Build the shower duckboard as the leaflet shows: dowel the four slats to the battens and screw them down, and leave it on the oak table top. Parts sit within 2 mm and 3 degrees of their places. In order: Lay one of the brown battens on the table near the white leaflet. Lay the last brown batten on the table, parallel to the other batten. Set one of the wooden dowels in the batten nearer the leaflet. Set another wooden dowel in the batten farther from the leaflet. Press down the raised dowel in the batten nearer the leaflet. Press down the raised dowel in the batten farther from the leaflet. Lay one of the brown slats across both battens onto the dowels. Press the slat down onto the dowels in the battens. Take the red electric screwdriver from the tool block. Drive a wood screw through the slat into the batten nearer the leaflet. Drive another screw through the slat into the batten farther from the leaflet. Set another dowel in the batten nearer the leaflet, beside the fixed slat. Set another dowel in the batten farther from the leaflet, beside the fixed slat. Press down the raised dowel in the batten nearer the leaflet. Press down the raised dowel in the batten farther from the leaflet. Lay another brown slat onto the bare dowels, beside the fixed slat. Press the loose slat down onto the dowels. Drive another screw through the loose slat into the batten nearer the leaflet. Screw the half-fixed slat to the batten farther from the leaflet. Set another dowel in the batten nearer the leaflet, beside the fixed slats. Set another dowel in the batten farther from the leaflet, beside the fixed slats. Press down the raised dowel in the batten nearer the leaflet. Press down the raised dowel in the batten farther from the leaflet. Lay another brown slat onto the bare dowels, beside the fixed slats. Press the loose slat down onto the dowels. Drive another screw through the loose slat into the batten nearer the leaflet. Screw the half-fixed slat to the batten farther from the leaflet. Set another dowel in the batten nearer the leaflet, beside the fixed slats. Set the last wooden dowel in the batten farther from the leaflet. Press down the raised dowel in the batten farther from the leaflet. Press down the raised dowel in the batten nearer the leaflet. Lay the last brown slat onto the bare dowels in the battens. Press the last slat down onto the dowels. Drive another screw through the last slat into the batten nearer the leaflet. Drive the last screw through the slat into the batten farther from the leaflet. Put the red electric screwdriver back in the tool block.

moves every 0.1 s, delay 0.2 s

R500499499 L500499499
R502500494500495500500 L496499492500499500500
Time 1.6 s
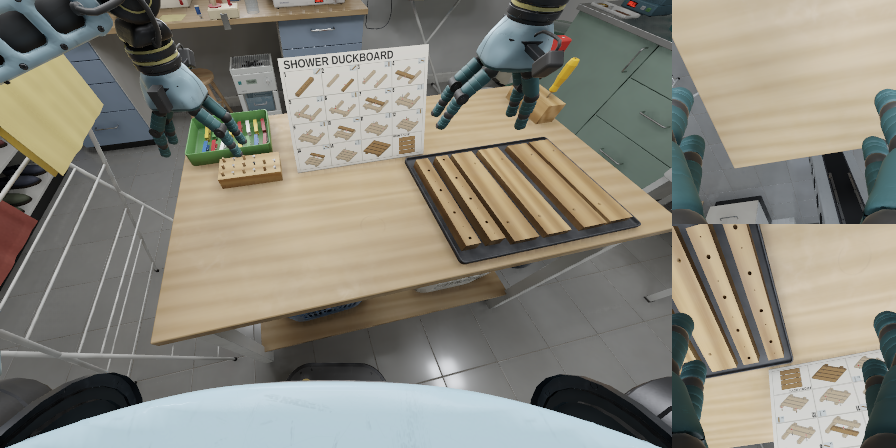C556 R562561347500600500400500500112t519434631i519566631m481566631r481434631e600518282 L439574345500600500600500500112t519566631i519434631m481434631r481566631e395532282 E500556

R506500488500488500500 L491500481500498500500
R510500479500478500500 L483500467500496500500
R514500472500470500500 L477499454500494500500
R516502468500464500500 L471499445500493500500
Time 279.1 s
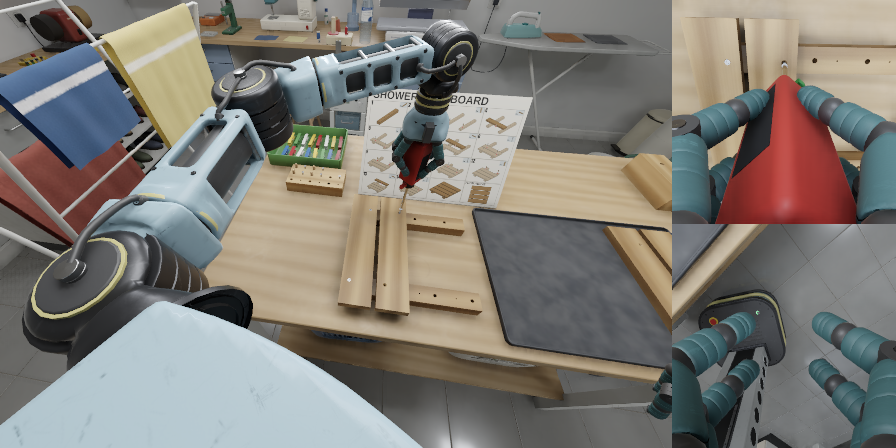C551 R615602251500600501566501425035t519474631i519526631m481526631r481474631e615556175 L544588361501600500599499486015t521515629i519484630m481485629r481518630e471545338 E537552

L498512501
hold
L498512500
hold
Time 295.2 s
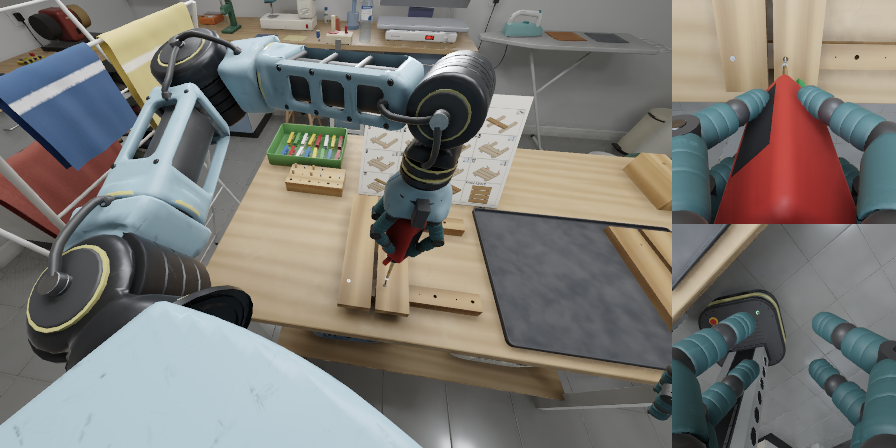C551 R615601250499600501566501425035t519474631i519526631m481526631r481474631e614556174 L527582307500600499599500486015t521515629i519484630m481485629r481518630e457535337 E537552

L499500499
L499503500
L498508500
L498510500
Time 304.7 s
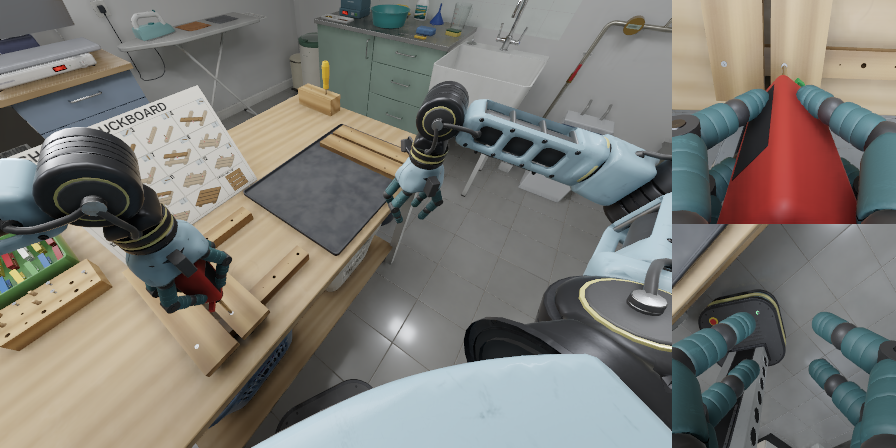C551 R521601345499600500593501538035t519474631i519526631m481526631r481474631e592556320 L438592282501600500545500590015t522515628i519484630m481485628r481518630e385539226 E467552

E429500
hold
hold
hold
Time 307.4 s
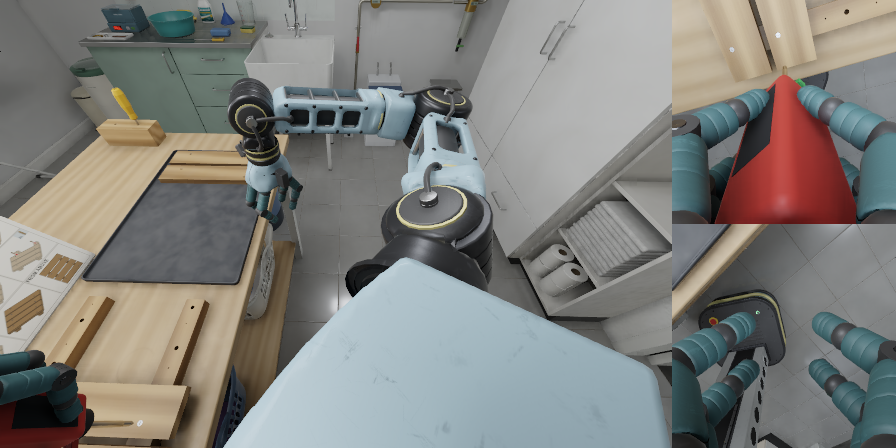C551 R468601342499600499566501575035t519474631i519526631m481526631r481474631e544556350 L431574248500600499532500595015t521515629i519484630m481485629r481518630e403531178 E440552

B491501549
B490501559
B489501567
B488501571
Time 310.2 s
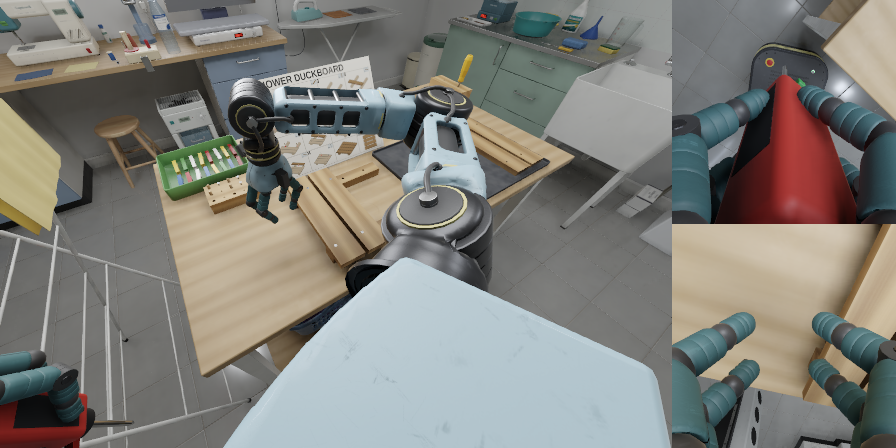C551 R469601342500600500566500575035t519474631i519526631m481526631r481474631e546556351 L432574248500600500532500595015t521515629i519484630m481485629r481518630e404531179 E440552

hold
hold
hold
hold
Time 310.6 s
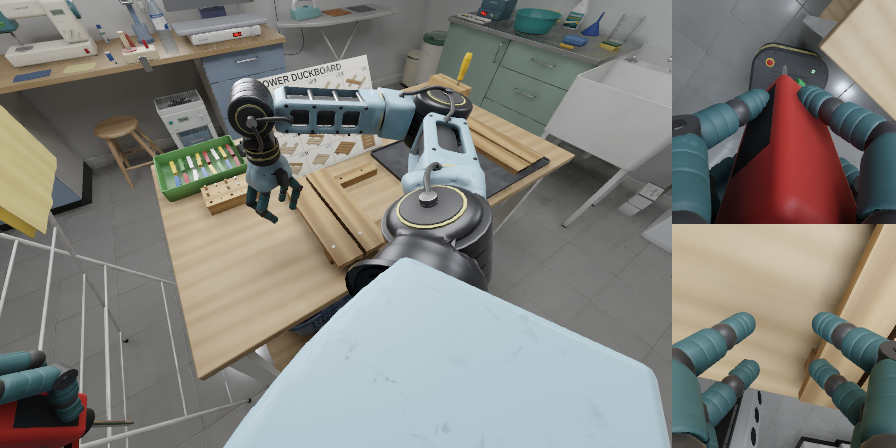C551 R468602342499600499566501575035t519474631i519526631m481526631r481474631e544556350 L431574248500600499532501595015t521515629i519484630m481485629r481518630e402531178 E440552

hold
R493499511502500502500
R482499523504500505500
R470499537507500507500
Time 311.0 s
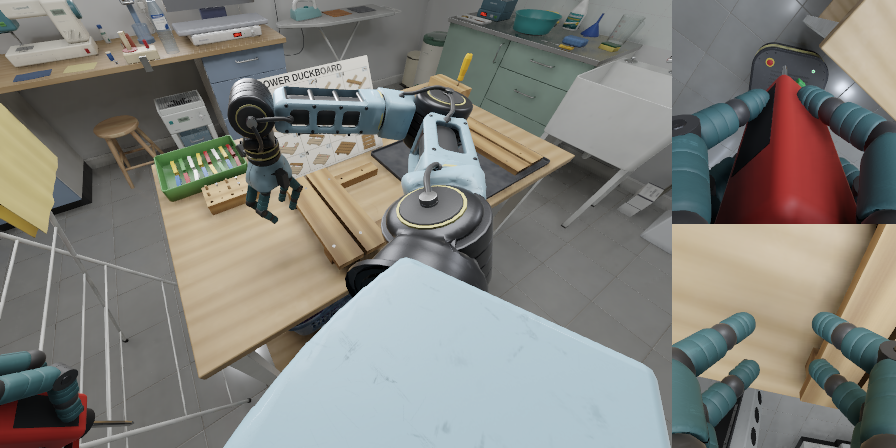C551 R468601343499600500566501575035t519474631i519526631m481526631r481474631e544556350 L431574248500600500532500595015t521515629i519484630m481485629r481518630e402531178 E440552

R461500546509500509500t500506500i500494500m500494500r500506500
R454501550510500511500t500503499i500497499m500496499r500504499
R450502551511499512500t500511497i500484495m500483495r500517495
R447508548512499513500t500505500i500496500m500495500r500505500
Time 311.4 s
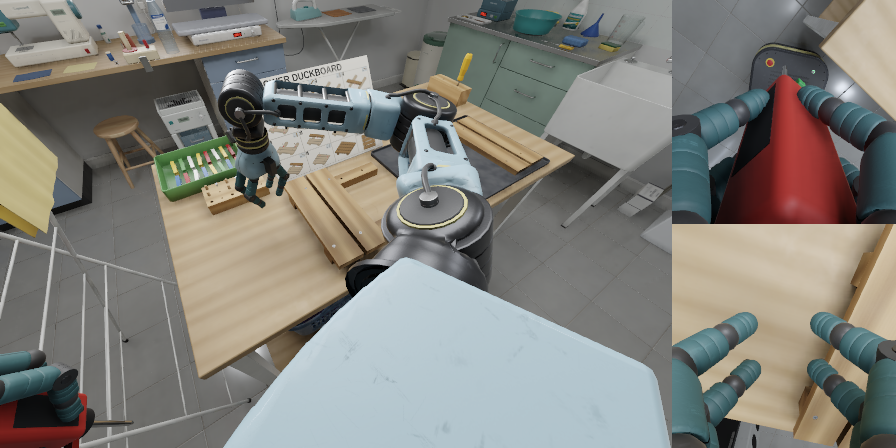C551 R457602356491599507566501575030t519477631i519523631m481523631r481477631e539558351 L431574248500600500532500595015t521515629i519484630m481485629r481518630e403531178 E440552

R446516545512500513500i500498501m500498501r500502501
R446522542512500512500t500502501i500500502m500500502r500500502
R448524540512500512500t500504499i500495499m500494499r500505499
R453522535511500511500t500514495i500479492m500479491r500521491
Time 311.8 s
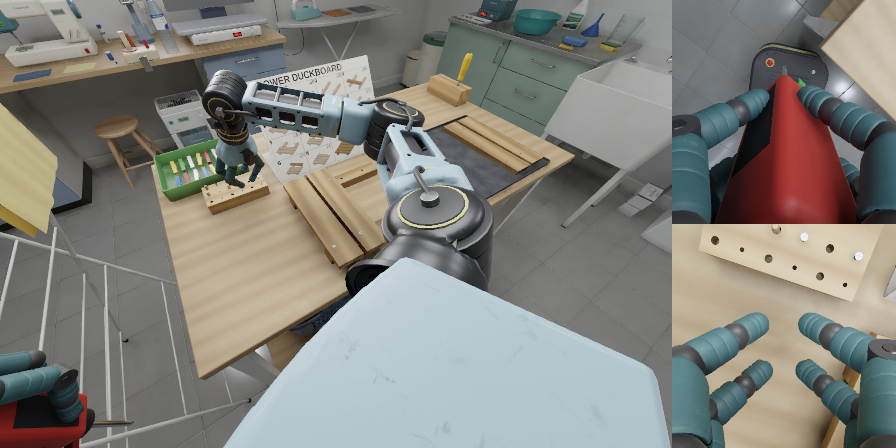C551 R438606373478596518566501575018t519483631i519517630m481516630r481483630e527562352 L431574248500600500532500595015t521515629i519484630m481485629r481518630e403531178 E440552

R460519529510500510500t500503499i500495498m500494498r500506498
R471514522508500508500t500496502i500505503m500506503r500494503
R480509515506499506500i500509504m500509504
R489504508
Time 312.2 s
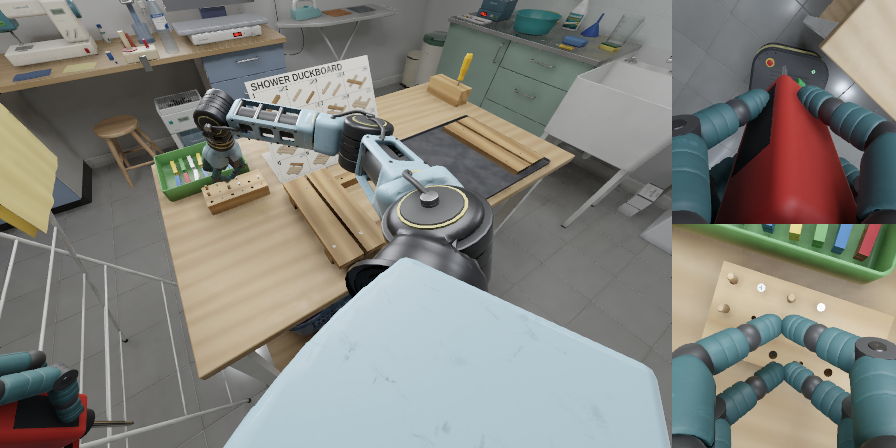C551 R422613385467590528565500576000t519490629i519507627m481507628r481493628e515567350 L431574248500600500532500595015t521515629i519484630m481485629r481518630e403531178 E440552

hold
Rr500499500
hold
hold
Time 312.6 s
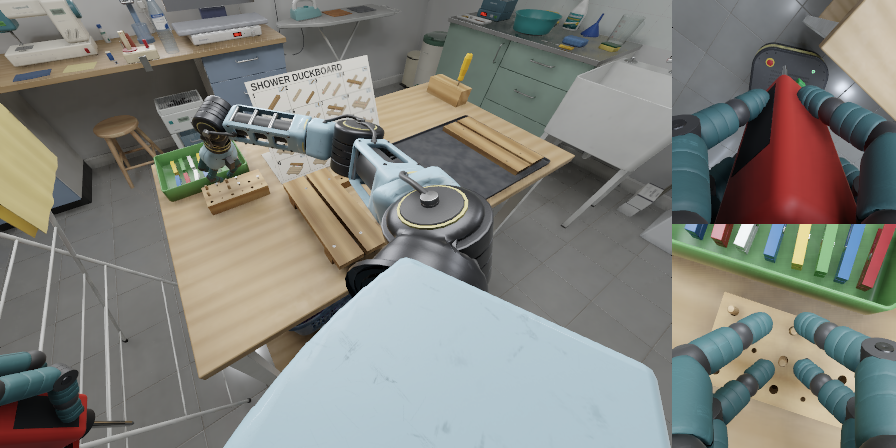C551 R418615388464588531565500576013t519485631i519514631m481515631r481485631e511569349 L431574248500600500532500595015t521515629i519484630m481485629r481518630e403531178 E440552

hold
hold
R500498498
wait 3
R500508498
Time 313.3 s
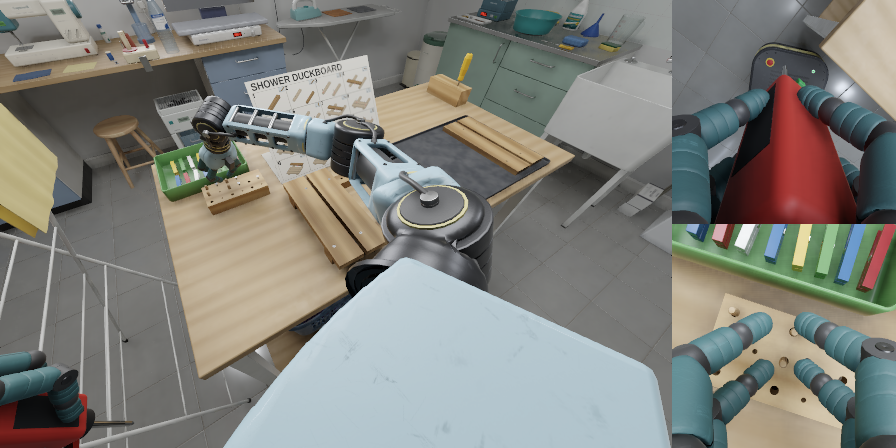C551 R417615388464588531565500576013t519485631i519514631m481515631r481485631e511569349 L431574248500600500532500595015t521515629i519484630m481485629r481518630e403531178 E440552

R500516498
R500518498
R501515498
R501512498
R501509498
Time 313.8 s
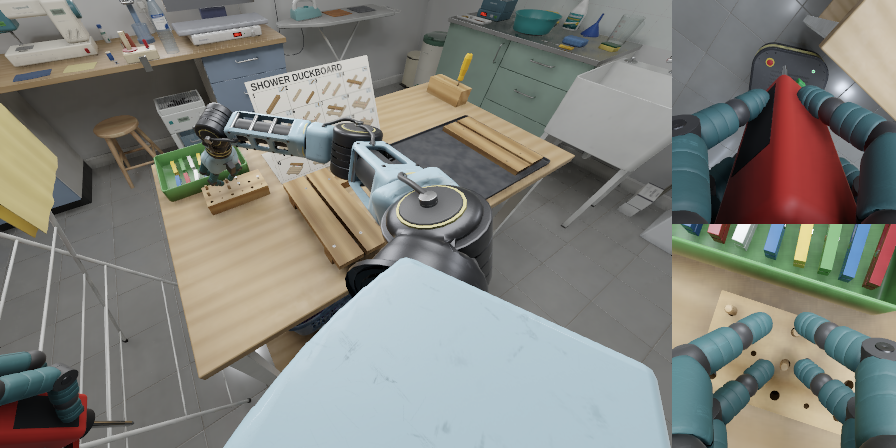C551 R417619388464588531565500576013t519485631i519514631m481515631r481485631e511570348 L431574248500600500532500595015t521515629i519484630m481485629r481518630e403531178 E440552

R501506498
hold
R501500499 Lt497470482i499544467m499543466r499454465
hold
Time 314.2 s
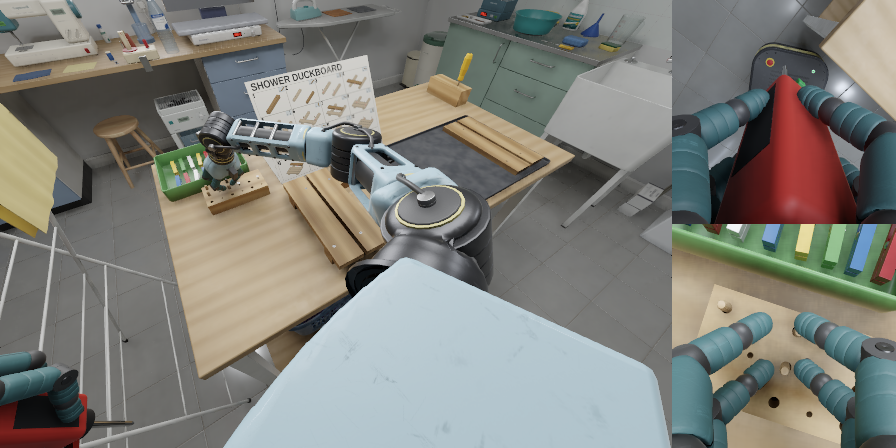C551 R417623388464588531565500576013t519485631i519514631m481515631r481485631e511571348 L431574248500600500532500595015t521515629i519484630m481485629r481518630e403531178 E440552

hold
R500500499
Rt500505500i500496500m500495500r500505500
hold
Rt500505500i500496500m500494500r500505500
Rt500505500i500496500m500494500r500505500
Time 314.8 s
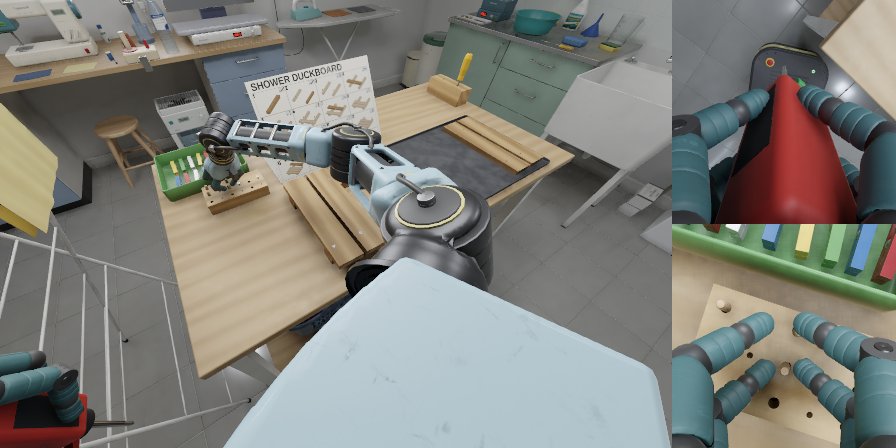C551 R417623388464588531565500576007t519489631i519512631m481513631r481488631e510571348 L431574248500600500532500595015t522515629i519484630m481485629r481518630e403531178 E440552

Rt500505500i500496500m500493499r500505500
R500501499t500505500i500496500m500498499r500500499
Rt500503500i500496500r500500499
Rt500502499i500497499m500493498r500506498
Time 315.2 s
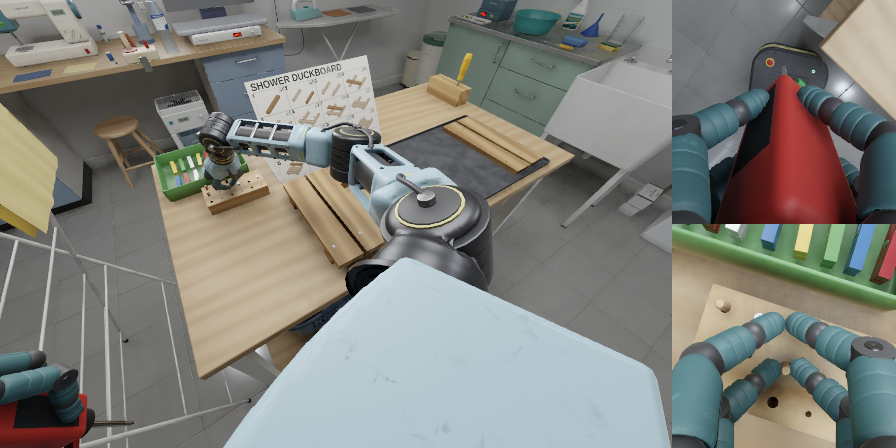C551 R417623388464588531565500576000t519494631i519508631m481512632r481490632e510571348 L431574248500600500532500595015t522515629i519484630m481485629r481518630e403531178 E440552

Rt500503498i500496498m500491497r500508498
hold
Ri500496498
hold
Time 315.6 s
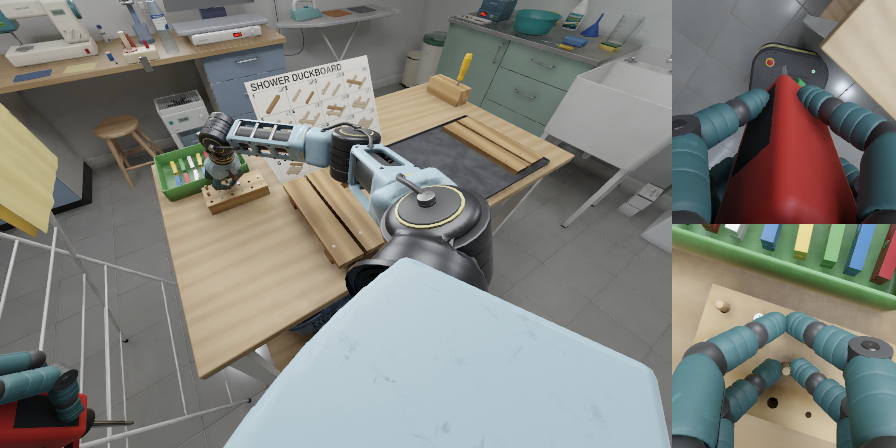C551 R417623388464588531565500576000t519495631i519508631m481511632r481491631e510571348 L431574248500600500532500595015t522515629i519484630m481485629r481518630e403531178 E440552

Rt500502499
hold
hold
hold
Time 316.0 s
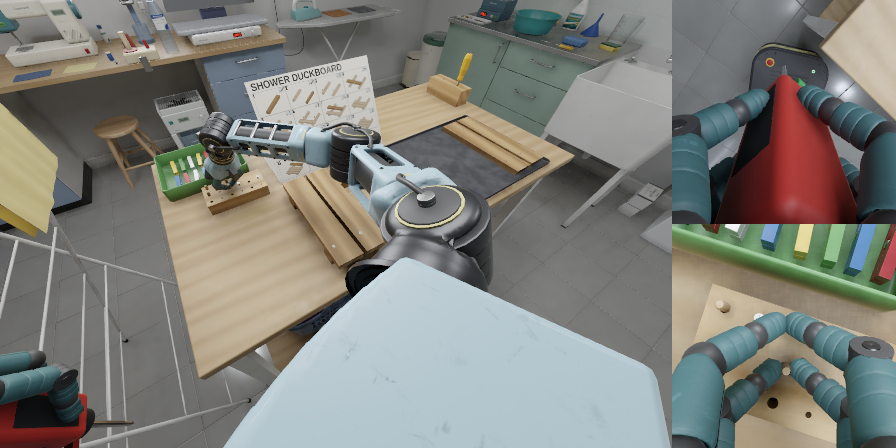C551 R417623388464588531565500576000t519495631i519508631m481511632r481491632e510571348 L431574248500600500532500595015t522515629i519484630m481485629r481518630e403531178 E440552

hold
hold
hold
hold
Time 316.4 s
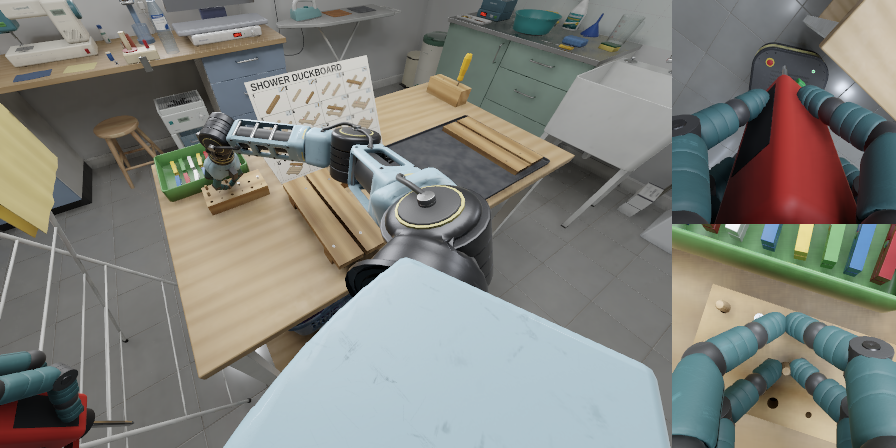C551 R417623388464588531565500576000t519495631i519508631m481511632r481491632e510571348 L431574248500600500532500595015t522515629i519484630m481485629r481518630e403531178 E440552

hold
Ri500497498
Rt500502499
hold
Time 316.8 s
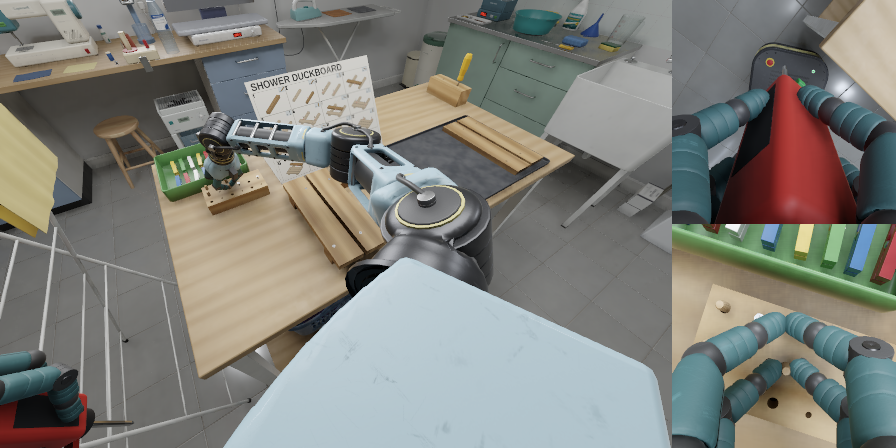C551 R417623388464588531565500576000t519495631i519508631m481511632r481491632e510571348 L431574248500600500532500595015t522515629i519484630m481485629r481518630e403531178 E440552

hold
hold
hold
R500495499
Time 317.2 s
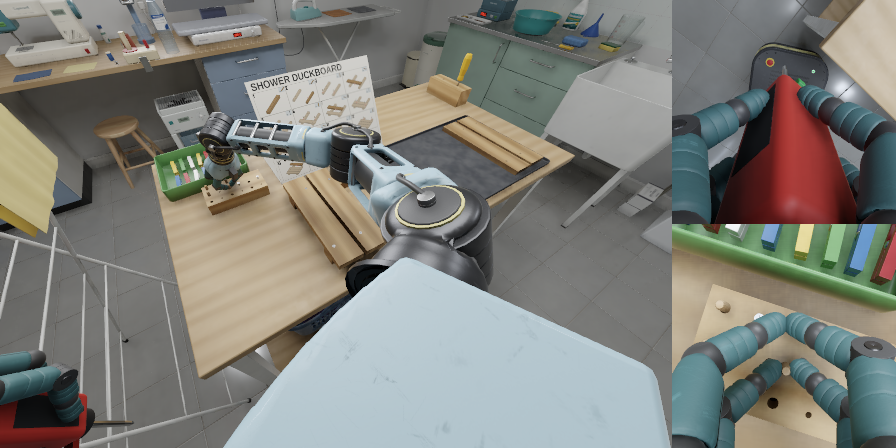C551 R417623388464588531565500576000t519495631i519508630m481511632r481491632e510571348 L431574248500600500532500595015t522515629i519484630m481485629r481518630e403531178 E440552

R500489499
R501483499
R502479499
R506472499500501500500r500507497
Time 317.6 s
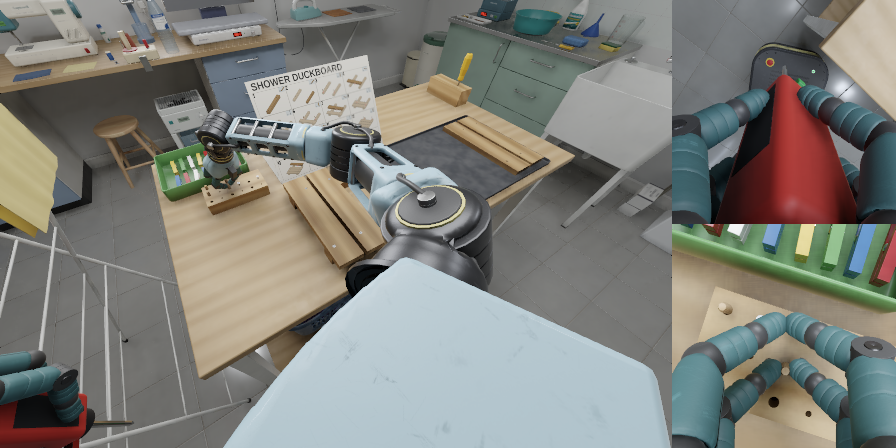C551 R417621388464588531565500576000t519495631i519508630m481511632r481491632e511570348 L431574248500600499532500595015t522515629i519484630m481485629r481518630e403531178 E440552

R514468500500502500500
R533474503500505500500
R551485506500508500500
R567494508500510500500
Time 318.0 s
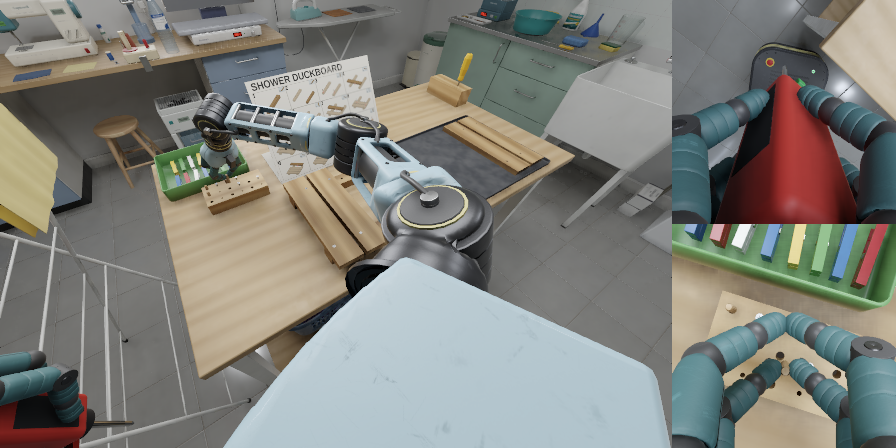C551 R422611389464588532567500575000t519495631i519508630m481511632r481491632e516567350 L431574248500600500532500595015t522515629i519484630m481485629r481518630e403531178 E440552

R573498509500510500500
R575499509500510500500
R576500508499510499500
R576500508499511499500
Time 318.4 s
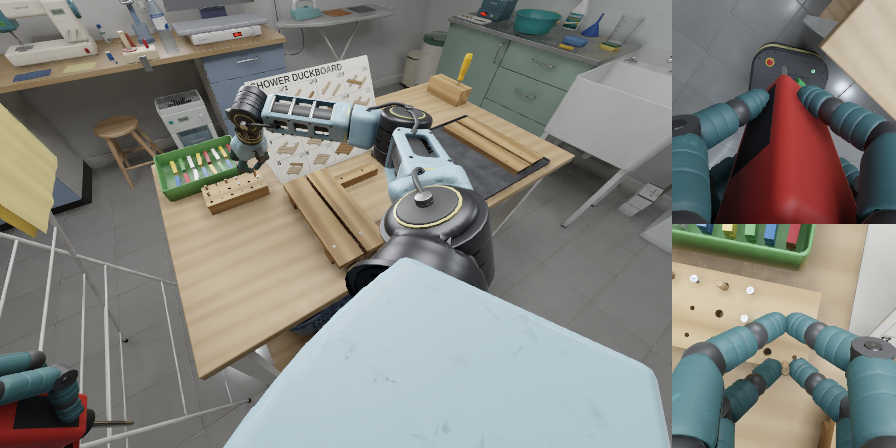C551 R445610392468587537575500566000t519495631i519508630m481511632r481491632e537562351 L431574248500600500532500595015t522515629i519484630m481485629r481518630e403531178 E440552

R576499508499511499500
R575499508500511500500
R575499508500511500500
R575499509499511499500e541468472
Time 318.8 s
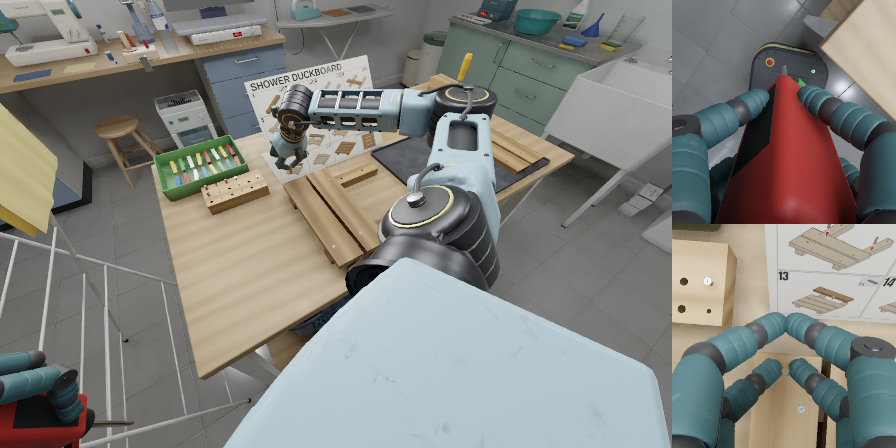C551 R468610395472587540582500557000t519495631i519508630m481511632r481491632e553554347 L431574248500600500532500595015t522515629i519484630m481485629r481518630e403531178 E440552

R572500508499511499500e534473472
R562506507499510499500e526479476
R550513505500509500500e518486482
R531517503500507500500
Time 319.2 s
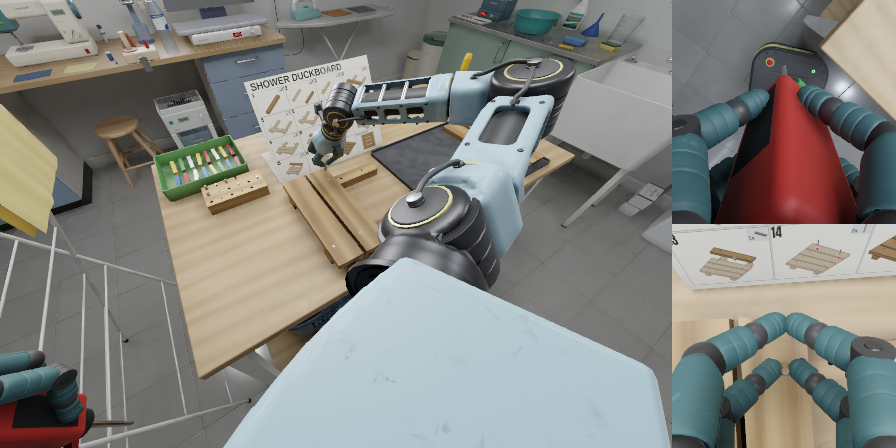C551 R494610399477587543589500546000t519495631i519508630m481511632r481491632e568542338 L431574248500600500532500595015t522515629i519484630m481485629r481518630e402531178 E440552

R516517501500505500500
R506511500
R502505499
hold
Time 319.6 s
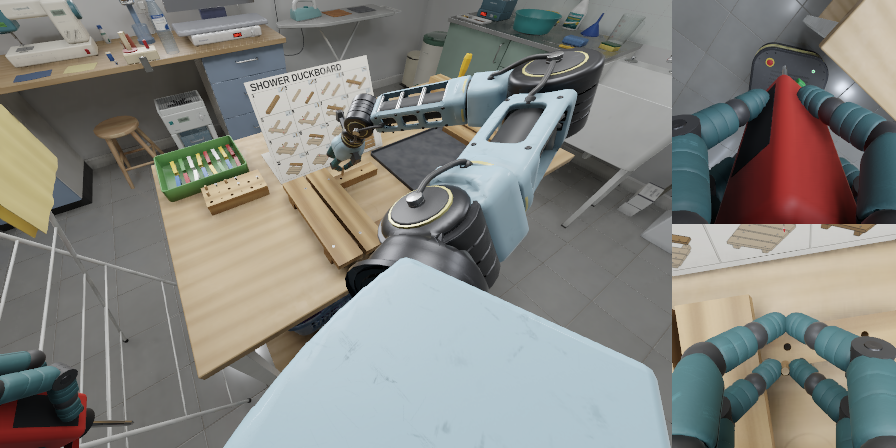C551 R504617401481587545592501539000t519495631i519508630m481511632r481491632e572539334 L431574248500600499532500595015t522515629i519484630m481485629r481518630e402531178 E440552

hold
hold
Li499544467m499543465r499454466
R500500499
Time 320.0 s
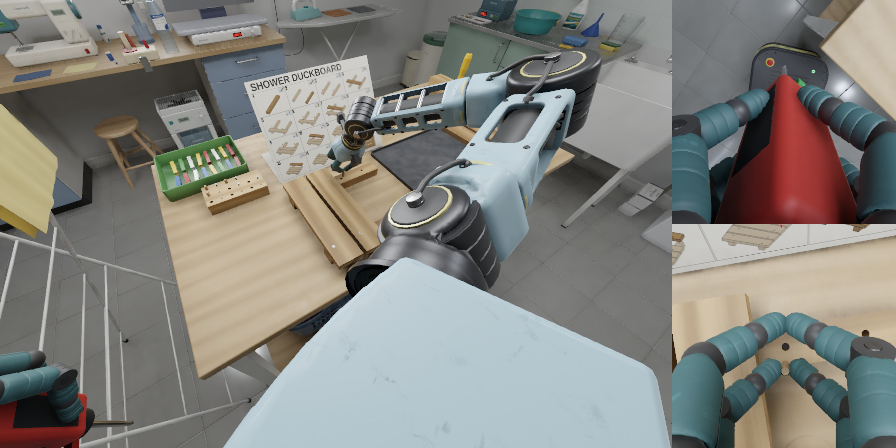C551 R504617401481587545592500538000t519495631i519508630m481511632r481491632e572539334 L431574248500600500532500595015t522515629i519484630m481485629r481518630e402531178 E440552

R498502503
R497504507
R497506507
R499506505
R500504501
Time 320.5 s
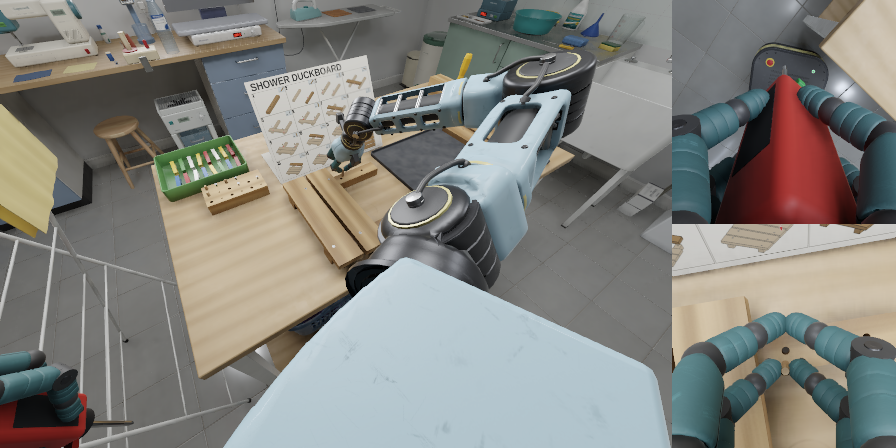C551 R504618402481588545592500538000t519495631i519508630m481511632r481491632e571540336 L431574248500600500532500595015t522515629i519484630m481485629r481518630e402531178 E440552

hold
hold
hold
hold
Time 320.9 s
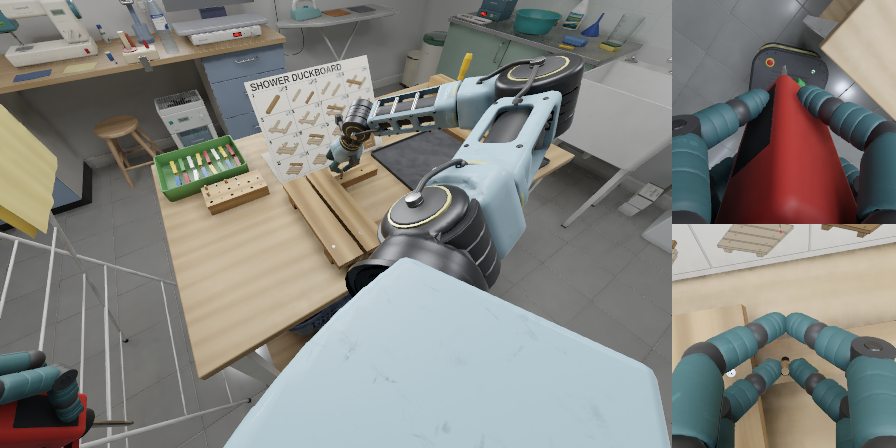C551 R503620403481587545592500538000t519495631i519508630m481511632r481491632e570541336 L431574248500600500532500595015t522515629i519484630m481485629r481518630e402531178 E440552

R500501500
R500503500
R500505500
R500505499
R500505499
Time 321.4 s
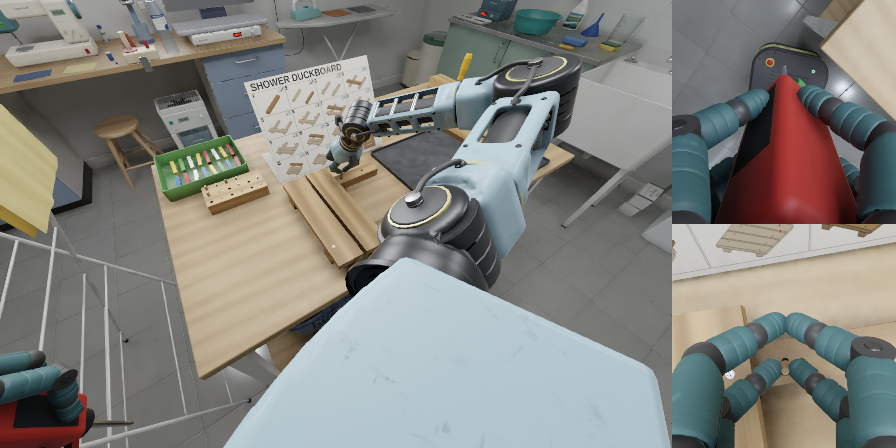C551 R503621404481587545592500538000t519495631i519508630m481511632r481491632e570541337 L431574248500600500532500595015t522515629i519484630m481485629r481518630e402531178 E440552

R500504499
R500503499
hold
hold
